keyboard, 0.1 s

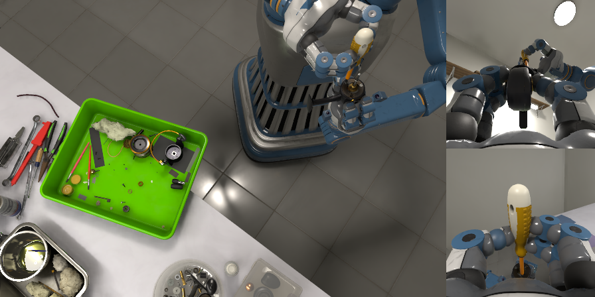R 189 431 286, 68 2 -73, -70 30 -65, 12, tips 0 -18 107, 15 17 109, -15 16 109. L 235 580 292, -17 -98 -10, -27 -5 96, 23, tips 0 23 115, 15 -22 117, -15 -23 117. Camera 901, 0 95 31, 100 0 0

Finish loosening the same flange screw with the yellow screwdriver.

R> s2 i2 e2 x12 L> d1 r1 w3 k2 q12 l1 x15
